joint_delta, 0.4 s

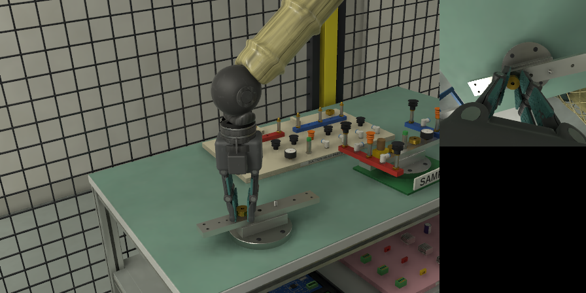R joints 118 -12 40 78 -39 -50 121, 755 229 67, 0 0 -100, -90 -44 0, 20. Torso joints 643. Base. Camera 298 936 570, 53 -75 -41, -83 -55 -7

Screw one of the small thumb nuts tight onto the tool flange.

R521476464500563519680515 T499
